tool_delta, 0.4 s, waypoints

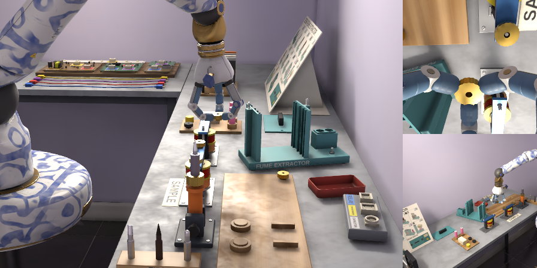R 38 381 1260, 10 99 4, -79 6 61, 22, tips 0 -20 132, 16 9 132, -16 8 132. Camera 525, 0 31 95, 100 0 0

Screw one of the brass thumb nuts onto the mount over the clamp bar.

R480540506496501405485t500505497i493496495m507496496
